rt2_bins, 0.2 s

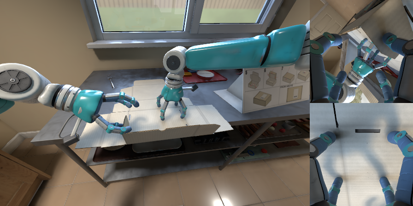R 481 -119 15, 0 0 -100, -72 70 1, 100, tips 0 -57 123, 57 0 123, 0 57 123, -58 0 123. L 378 41 108, 3 -84 -54, -2 54 -84, 82, tips 0 49 123, 46 0 123, 0 -46 123, -46 0 123. Base. Head -7 39. Camera 159 -10 325, 77 -10 -63, -13 -99 0

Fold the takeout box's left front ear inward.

0 128 128 128 128 128 128 55 128 129 128 127 128 128 128 128 128 128 128 128 119 105 126 128 128 127 95 128 128 128 128 128 128 128 128 128 128 128 128 128 128 128 128 128
